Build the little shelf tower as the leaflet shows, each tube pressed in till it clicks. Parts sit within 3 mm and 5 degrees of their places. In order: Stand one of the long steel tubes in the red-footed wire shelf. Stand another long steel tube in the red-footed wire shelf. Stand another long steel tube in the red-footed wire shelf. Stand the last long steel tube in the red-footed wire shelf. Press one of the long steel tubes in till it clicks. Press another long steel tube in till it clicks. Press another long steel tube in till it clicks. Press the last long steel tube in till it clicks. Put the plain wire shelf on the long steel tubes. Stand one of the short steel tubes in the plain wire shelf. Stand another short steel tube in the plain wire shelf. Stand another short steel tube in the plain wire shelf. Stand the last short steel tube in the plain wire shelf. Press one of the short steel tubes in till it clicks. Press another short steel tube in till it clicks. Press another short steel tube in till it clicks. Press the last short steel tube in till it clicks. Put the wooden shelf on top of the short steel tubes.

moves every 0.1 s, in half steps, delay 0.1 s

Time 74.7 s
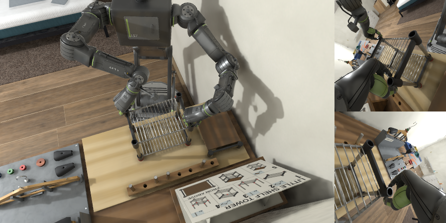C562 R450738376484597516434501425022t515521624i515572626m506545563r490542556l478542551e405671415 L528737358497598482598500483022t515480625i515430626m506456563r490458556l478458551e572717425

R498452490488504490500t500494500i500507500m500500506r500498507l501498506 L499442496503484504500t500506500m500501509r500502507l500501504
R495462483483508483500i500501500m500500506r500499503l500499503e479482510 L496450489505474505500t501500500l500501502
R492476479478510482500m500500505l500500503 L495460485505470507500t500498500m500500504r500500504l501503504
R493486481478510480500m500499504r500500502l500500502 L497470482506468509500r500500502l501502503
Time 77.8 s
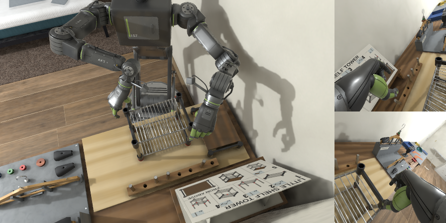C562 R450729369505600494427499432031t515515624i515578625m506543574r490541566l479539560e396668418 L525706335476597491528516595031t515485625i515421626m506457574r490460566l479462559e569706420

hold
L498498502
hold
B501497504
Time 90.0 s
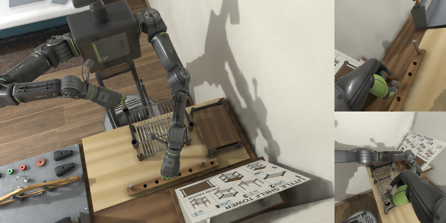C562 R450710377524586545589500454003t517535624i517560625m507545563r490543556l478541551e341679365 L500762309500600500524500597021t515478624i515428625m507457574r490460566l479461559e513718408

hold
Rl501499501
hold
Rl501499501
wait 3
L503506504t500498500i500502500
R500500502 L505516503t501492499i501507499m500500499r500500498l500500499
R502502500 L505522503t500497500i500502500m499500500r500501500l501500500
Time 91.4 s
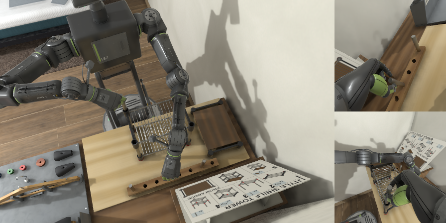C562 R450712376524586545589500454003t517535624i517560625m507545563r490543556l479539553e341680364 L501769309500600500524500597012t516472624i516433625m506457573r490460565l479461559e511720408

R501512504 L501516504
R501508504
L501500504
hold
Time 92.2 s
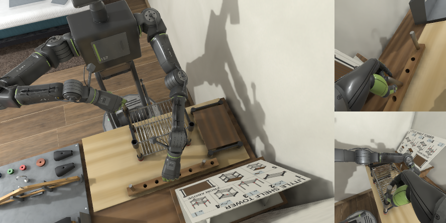C562 R450716376524586545589500454003t517535624i517561625m507545563r490543556l479539554e341682364 L501772309500600500524500597013t515472625i515433626m506457574r490460566l479461560e511721408

R500500502t500497500i500503500l500501500 Lt500494500i501507500
R495472495t500495500i500505500 L501496504t500495500i501507500
R491450481500502500500t499487500i499512500m500499505r500498503l501500502 Lt500499500i501507500
R489458459502508500500t499489500i499509500m500499506r500499503l501499503 Lt501493497i501508497m500500499r500500499l500500499
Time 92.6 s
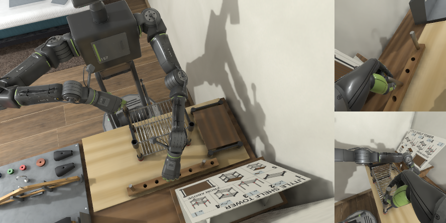C562 R450714374524586545589500454009t517531624i516565625m507545563r490543556l478539553e340682364 L501772309500600500524500597005t515468625i516439627m506457574r490460566l479461560e511721408

R487482437502516498500t499493500i499505500m500500506r500498507 Lt501486495i502513495m500500497r500500497l501500497
R488516423503524495500t499498500m500500506r500500504l501499502e487514506 Lt502479493i503516493
R488544413503530495500m500500506r500500504l501500502e485516507 L498492502t502481493m500500497r500500497
R490556412503532495500r500500502 L499472504t502483495i502514495m500500497r500500497l501500497
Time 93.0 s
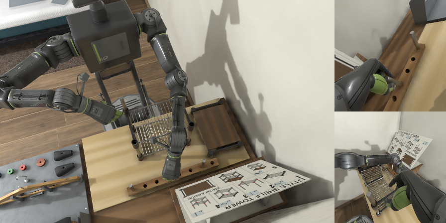C562 R447715356534584542579499439022t515521624i515572625m507544572r490541563l479538557e337684366 L501772309500600500524500597003t515466624i517441626m506457571r490460563l479461557e511721408

R491556414503534495500r500500502 L501446504t502489497i501510497m500500497
R493558414501534496500r500500502l500500501 L506424509t501492498i500509497m500500497r500500497
R495560416501534496500l500500501 L509412517m500500497r500500497l500500498e531466503
R497560417502536498500r500499501 L520412533i501509497m500500497e548472516
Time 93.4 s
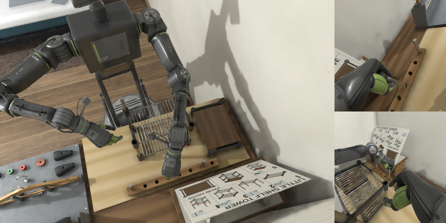C562 R446729336546582534561498421022t515521624i515572625m507544574r490541565l479538559e336689366 L502757310500600499524501597004t515467625i515440626m507456568r490460560l479461554e516716409

R497562415502536498500r500499501l500501501 L531420549t502490497m500500497r500499498l500499498e558482528
R497562417501536496500 L539428560t502488496i502511496m500500497r500499498e561486536
R500562419501538496500 L540430566t502486496i502513496m500499498
R500562419502538498500 L541432568t502485495i503515495m500499498r499499499l500499499
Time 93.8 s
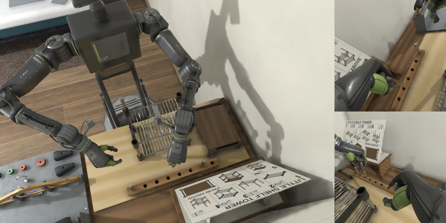C562 R445743316556580522537499407022t515521624i515572625m507544574r490540566l479539560e341694363 L509741322500600499524501597003t515466624i516440626m507456564r490459557l479460552e530713417

R502564418502538498500 L541432568502500500500t502484495i503516494r499499499
R504566422500538498500 L543432568t502482494i503518493
R509566427500536498500 L543430568r500499499l500499499
R518556452500524498500 L543432568r500499499
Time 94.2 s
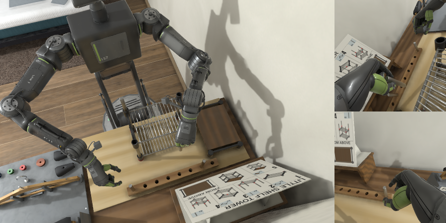C562 R446758298561579507511500401022t515521624i515572625m507544574r490540566l479539560e350702359 L517726337500600500524500597003t515466624i517441626m507455563r490458557l478459551e541709427

R525546479500512500500e545530488 L543432569500498500500
R519522494500506500500e529514493 L539434568
R508506501e512506498 L537438569502498502500
Re506504499 L529452558502496502500
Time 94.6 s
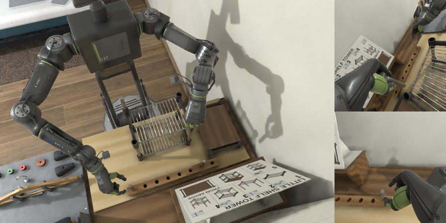C562 R450765295562579504505501400022t515521624i515572625m507544574r490540566l479539560e356706358 L526712352500600499523500597003t515466624i517441626m507455563r490458556l478458551e548704437

L518468544500494500500
L509484525t503484495i502515495r500499500
L501496508t502490497i500509497
Lt502491498i500508498
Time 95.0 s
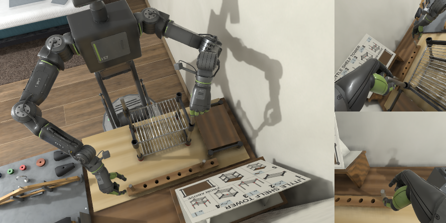C562 R450765295562579504505500400022t515521624i515572625m507544574r490540566l479539560e356707358 L528708358500600499520501598004t515466624i517440626m507455563r490457556l478458551e551703441

L498498500502500500500
R499496504
Lt501492498l500500501
hold
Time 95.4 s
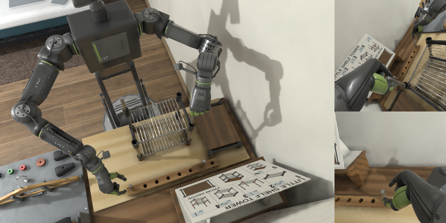C562 R450765295562579504505500400022t515521624i515572625m507544574r490540566l479539560e356707358 L528708358500600500520500598004t516466625i515439626m507455563r490457556l478458551e551703441

hold
R498498500
L498498500
R498496502
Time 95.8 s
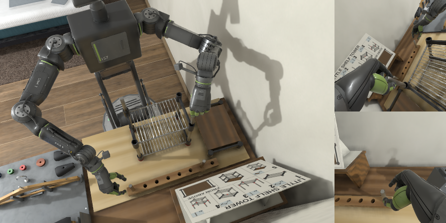C562 R450765295562579504505500400022t515521624i515572625m507544574r490540566l479539560e356707358 L528708357500600500520500598004t517466625i515439626m507455563r490457556l478458552e551703441

hold
Lt499492498m500500501
R498498502
Ll501501501
L498498502
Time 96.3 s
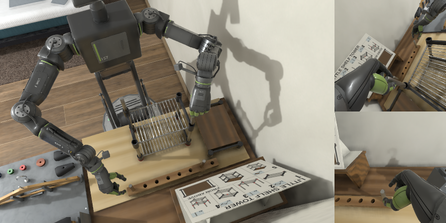C562 R450764295562579504505500400022t515521624i515572625m507544574r490540566l479539560e356706358 L528708357500600500520500598004t516466625i515440626m507455563r490457556l478458552e551703441

Ll501501501
Lt501492497l501501501
hold
Ll501501501
hold
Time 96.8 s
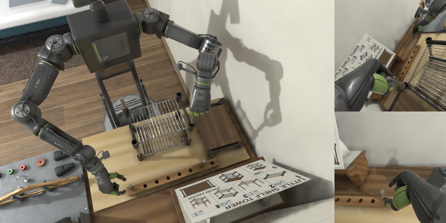C562 R449765295562579504505500400022t515521624i515572625m507544574r490540566l479539560e356707358 L528708357500600500520500598004t516466624i515440626m507455564r490457556l479460553e551703441

hold
hold
hold
R505506503t500503500i500498500 L498498502
R511516502t500508499i500492499m500500499r500500498l500500499 L498500500
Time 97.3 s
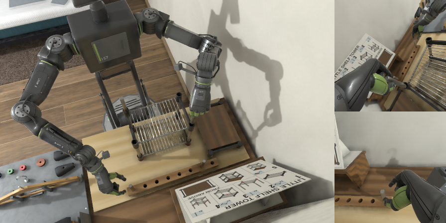C562 R450765295562579504505500400021t515522624i515572625m507544574r490540566l479539560e356707358 L528708357500600500520500598004t516466624i515440626m507455564r490457556l479460553e550703441

R513522502t500503500i500497500m499500500r501500500l501500500 L498502498
R514524501t501509498i501492498m500500498r500500498l501500498 L500504498
R517522503t500498500i500502500m500500501r500500501l500500501 L498504500
R517520503 L498506502
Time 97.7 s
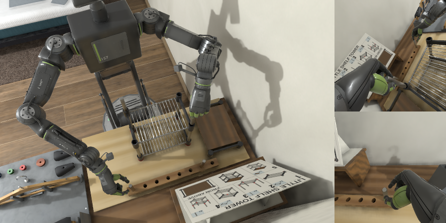C562 R453771295562579504506501400010t516529623i516565624m506544573r490540565l479539559e360711358 L528710357500600500520500598004t516466624i515440626m507455564r490457556l479460553e550703440

R515518503t499495501l500500501 L498510502
R513514504i499502501 L498512502
R507508503 L498506502
hold
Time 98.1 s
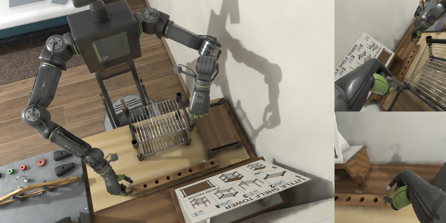C562 R456774295562579504506501400017t515524624i515570625m506544574r490540566l479539560e363713357 L528712357500600500520500598004t516466624i515440626m507455564r490457556l479460553e550705441

L498498502
hold
Rt500505500i500494500 L498500502t500494498i501507498l500501501
L498512502t500498499i500502499
Rt500505500i500494500 L498522502t500501500i500499500l500499500
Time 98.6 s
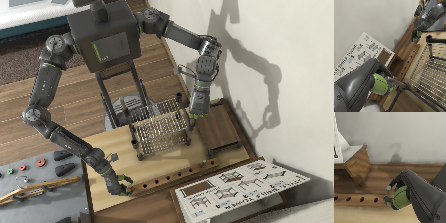C562 R456774295562579504505500400014t515526624i515567626m506544574r490540566l479539560e363713358 L528713357500600500520500598004t516467624i515440626m507455564r490457556l479461553e550705441

Rt500504500i501493500 L498516502t500503500i500497500l500499500
R498496502t500504500i501494500 L498500502t500505500i499495500
Ri501493500 L498472502t500513500i500487499m500499503r500502503l501501502
Ri500497500 L500450498t500509500i500490499m500499504r500501503l501501504
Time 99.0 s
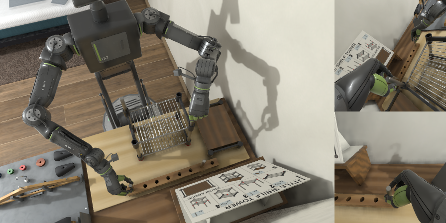C562 R456774295562579504505500400006t515531624i516560626m506544574r490540566l479539560e363713358 L528714357500600500520500598013t516473624i515433626m507455564r490457557l478460554e551706441

Rt501504499i501494498m500500499 L507448482499496506500t499506500m500500505r500502507
Rt501509497i502490496m500500497r500500497l500500497 L516462463498490513500i500499500m499500505r500500504l500500503
Rt501513496i502487495 L527500446499484518500m499501505r500500504
R500494502t501513496m500500497r500500497l501500497 L534540441498480523500m500501504r500500502l500500502
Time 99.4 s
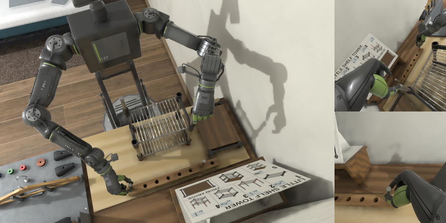C562 R456774295562579504505500400004t515532624i516557625m507544572r490540564l479539557e363713358 L531707349491600499513502599023t515479624i515427625m506455571r490459563l478461558e548702435

R500472502t501513496i502488496m500500497r500500497l501501498e501478494 L537566447496478525500i500501500m500500502r500500502
R499444504m500500497r500500497l501501498 L537574459496478525500m500500502e494534499
R497420509t501514496i502487495m500500497l500500498 L537582469496476525500r500501501
R499408516m500500497r500500497l500500498 L538584473496476525500r500501501
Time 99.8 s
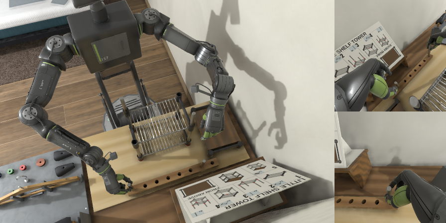C562 R456764295562579503505500400003t515532624i517558625m507544569r490540561l479540555e361707357 L539723338472596494495505600022t515479624i515427625m506456574r490459565l478461559e546709434

R504406532t502513496m500500497l500500498 L536588473498476525500m500501501
R507412548500502500500m500500497r500501497l500501498e482462501 L534588474498476525500r500500501
R509416559e482462503 L534588476498476525500
R509416563t502516495i503485494m500500497l500501498e486464502 L535588478496476525500
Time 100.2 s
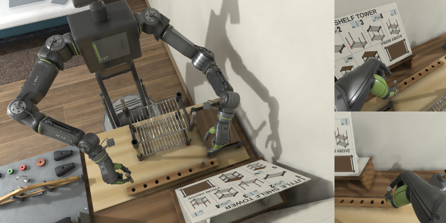C562 R457747303562579503504500400003t515532624i516557625m507544566r490541558l479541553e356700357 L546740332458590488479504598022t515479624i515427625m506457574r490460566l478461559e543716434

R510418565500500500500t502517495i503484494r499501499e490462502 L529590479496478523500
R510420567500502502500m500501498l500501499 L520588478498480521500
R510416567500502500500r499501499 L503566483498486513500
R510418567500502500500 L486548490501494504500
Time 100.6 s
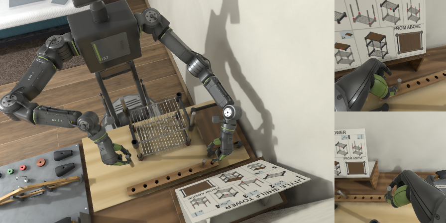C562 R460726319562579501502500400003t515533624i517557625m507545563r490542557l478542551e353690358 L552761326445580478463500593022t515479624i515427625m506457574r490460566l478461559e536724428

R510424569500502500500 L487522494500498500500
R513430573500504500500e516456499
R512450565
R509470551500504500500
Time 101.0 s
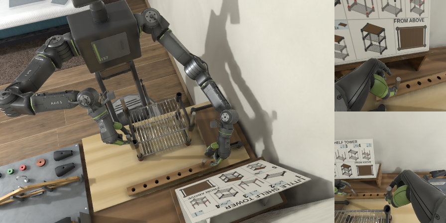C562 R462712333562579499500499400003t515533624i517558625m507545563r490542556l478542551e355682358 L550765325445580477462500592022t515479624i515427625m506457574r490460566l478461559e535725427

R505486528
R501494508 L496496503
hold
hold
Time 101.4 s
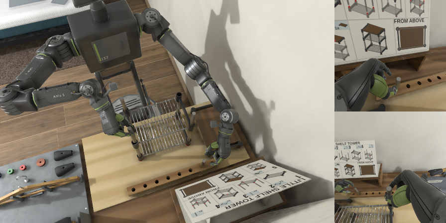C562 R463710337562579499498500400003t515533624i517558625m507545563r490542556l478542551e357681358 L550765325445580477462500592022t515479624i515427625m506457574r490460566l478461559e535725427

hold
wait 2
L497496505
hold
Rt503516495r500501499
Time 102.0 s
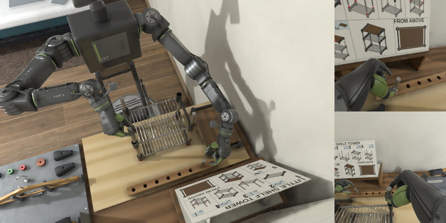C562 R463710337562578499498500400003t515533624i517558625m507545563r490542556l478542551e357681358 L550764325445580477462500593022t515479624i515427625m506457574r490460566l478461559e535725428

hold
hold
Rl501499501
hold
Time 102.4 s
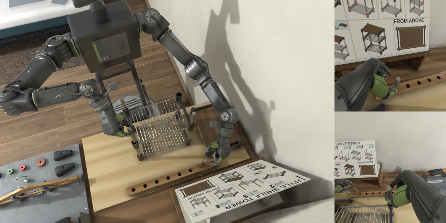C562 R463710337562578499498500400003t516533624i517558625m507545563r490543556l479540552e357681358 L550764326445580477462500593022t515479624i515427625m506457574r490460566l478461559e535725428

hold
Rl501499501
hold
Rl501499501
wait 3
R498500502 L492504499t500498500i500502500
R498502500 L485512497t501492499i501508499m500500498r500500499l500500499
R498504500 L483516495t500497500i500503500m500499500r500501500l501500500
R498504498 L483516495t500491498i500508498m500500498r500500498l501500499
